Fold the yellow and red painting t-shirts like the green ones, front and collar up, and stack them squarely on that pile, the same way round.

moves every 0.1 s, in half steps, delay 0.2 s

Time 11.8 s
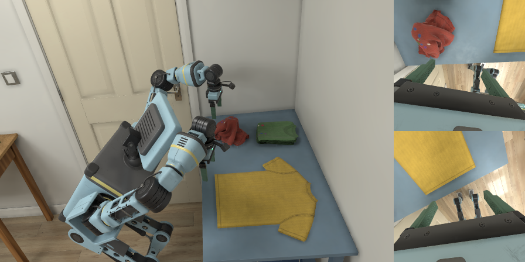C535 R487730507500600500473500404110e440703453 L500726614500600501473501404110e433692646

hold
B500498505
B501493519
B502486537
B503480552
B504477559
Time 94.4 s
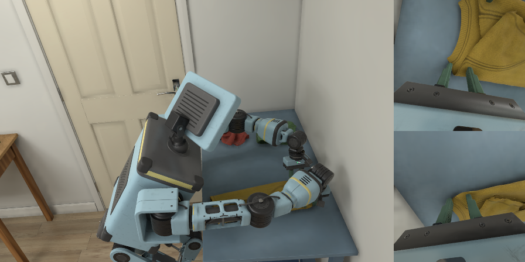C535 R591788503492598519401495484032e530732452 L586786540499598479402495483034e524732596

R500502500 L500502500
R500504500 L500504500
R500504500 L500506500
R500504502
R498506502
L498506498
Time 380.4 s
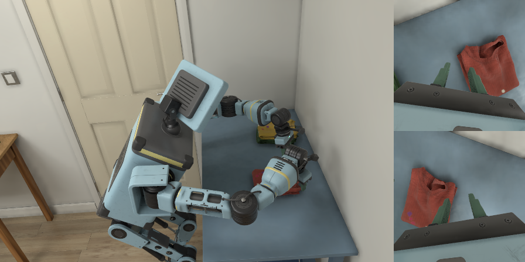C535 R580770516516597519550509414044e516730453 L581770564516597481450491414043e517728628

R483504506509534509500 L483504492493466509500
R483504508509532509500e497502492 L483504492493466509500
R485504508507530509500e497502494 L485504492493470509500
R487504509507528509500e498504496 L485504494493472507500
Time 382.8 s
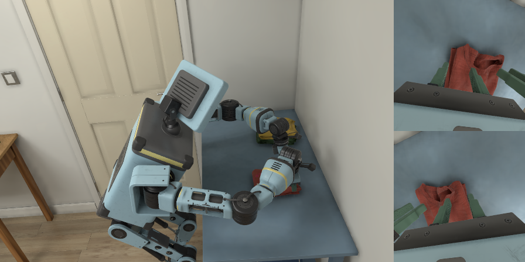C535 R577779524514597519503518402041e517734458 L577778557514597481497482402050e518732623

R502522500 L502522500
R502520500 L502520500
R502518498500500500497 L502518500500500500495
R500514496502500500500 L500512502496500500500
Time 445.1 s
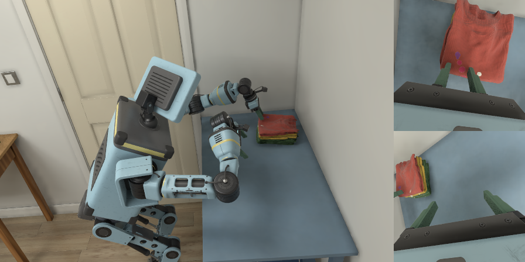C535 R530746560550585519492526404110e503726478 L563762647542591496490500400040e470742661

L500510500
L502510500
L500510500
L500512500
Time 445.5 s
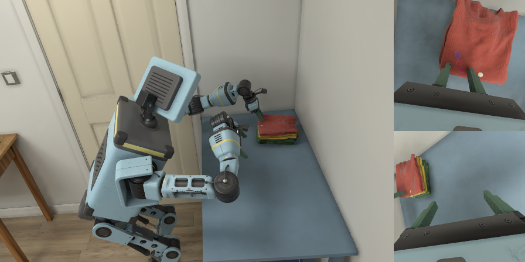C535 R530746560550585519492526404110e503726478 L563764647542591496491500400040e469743661

L500512500
L500512500
L500510500
L500510500
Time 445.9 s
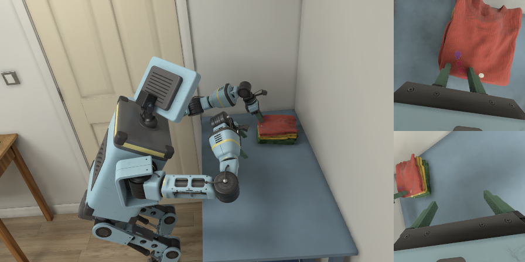C535 R530746560550585519492526404110e503726478 L563767647542591496491500400040e469745661

L500512500
L500512500
L500512500
L500510500
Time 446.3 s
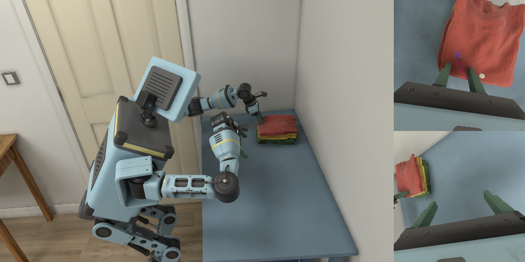C535 R530746560550585519492526404110e503726478 L563769647542591497491500400040e468746661

L500508500
hold
hold
hold
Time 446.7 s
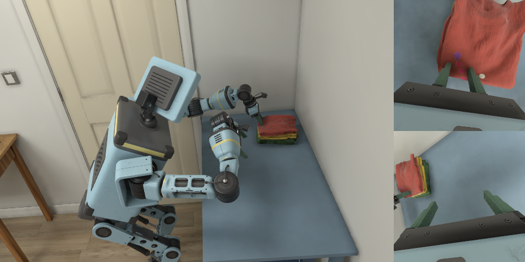C535 R530746560550585519492526404110e503726478 L563771647542591497491500400040e468747661

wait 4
L500504500
L500506500
L500506500
L500506500
L500506500
L500506502
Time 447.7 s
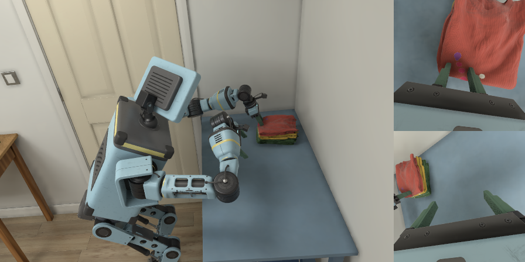C535 R530746560550585519492526404110e503726478 L563771647542591497491500400040e468748661

hold
L500502500498500500500
hold
L502504500500500500500
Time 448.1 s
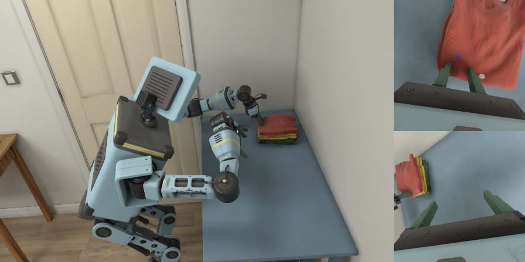C535 R530746560550584519492526404110e503726478 L563772647542591497491500400040e468748661

L502502500
L500494500
L500482500
L502468502
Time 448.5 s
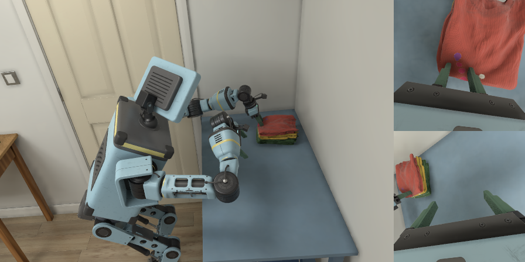C535 R530746560550585519492526404110e503726478 L563772647542591496491500400040e468748661

L500458500500500500503e508472503
L498450498
L496448500500500500508
L486448497
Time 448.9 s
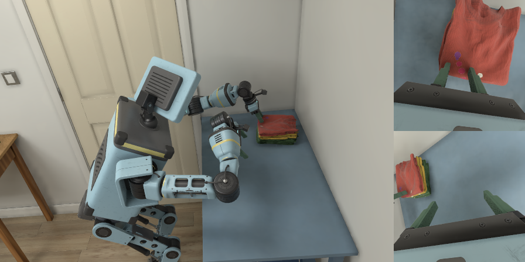C535 R530746560550585519492526404110e503726478 L563764647542591496491500400043e469744662

L475450491500502500510
L469458487
L467470484500500500511
L468480480
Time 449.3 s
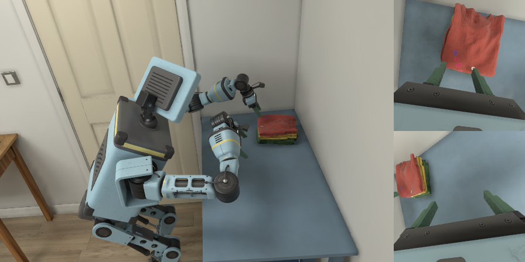C535 R530746560550585519492526404110e503726478 L559753646543590496490500400061e469740663

L466484476500500502512
L463488472
L463488468500500500511
L462490464
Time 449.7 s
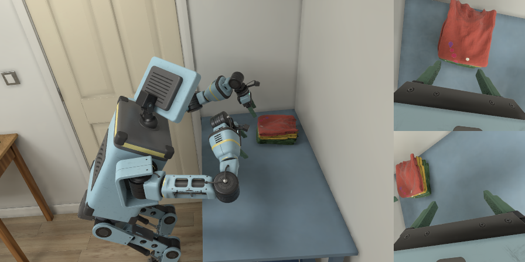C535 R530746560550585519492526404110e503726478 L551748641542591496491500400084e467740665

L460492460500500502510e493498509
L460494458e488484519
L460494460500500500505e490482517
L468498464e493486513
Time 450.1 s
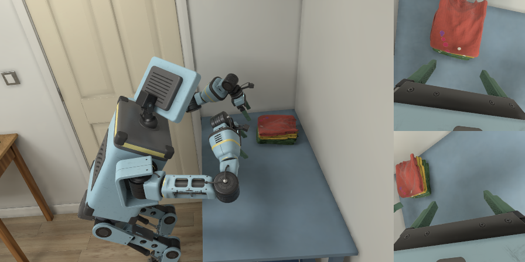C535 R530746560550585519492526404110e503726478 L542746633542591497491501400104e465741667

L477500473e495486510
L486500484e495488508
hold
hold
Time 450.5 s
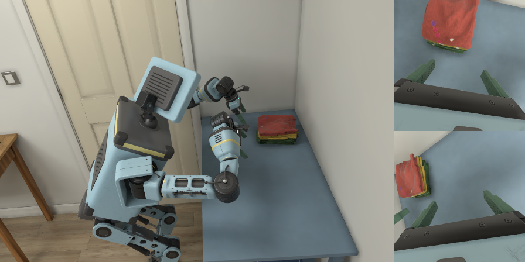C535 R530746560550585519492526404110e503727478 L536746626543590497491501400109e464738670

hold
hold
hold
hold
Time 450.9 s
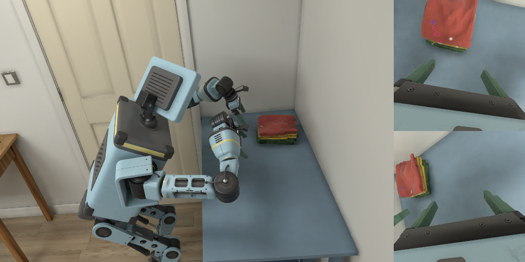C535 R530746560550585519492526404110e503726478 L536746626542590497491501400109e463737671

hold
hold
hold
hold
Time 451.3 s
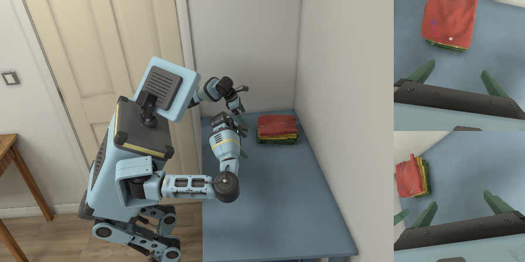C535 R530746560550585519492526404110e503726478 L536746626542590497491500400109e463737671

hold
hold
hold
hold
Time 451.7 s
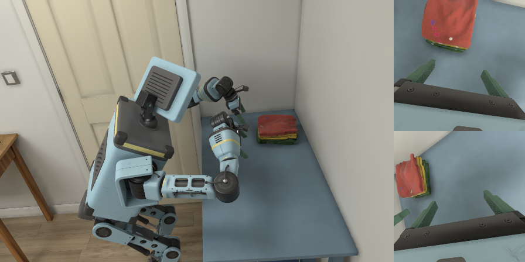C535 R530746560550585519492526404110e503726478 L536746626542590496491500400109e463737671

done
